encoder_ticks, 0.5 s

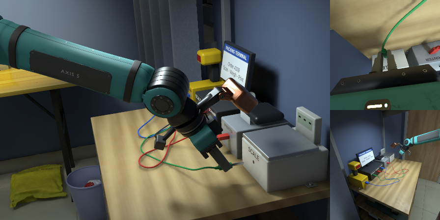R joints 24 11 99 17 41 -30, 809 -286 877, 52 -3 -85, 6 100 0, 12. Camera 500 -1044 1338, 22 90 -37, 96 -27 -9
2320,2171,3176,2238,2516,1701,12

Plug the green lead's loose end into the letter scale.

2319,2183,3165,2240,2517,1686,0
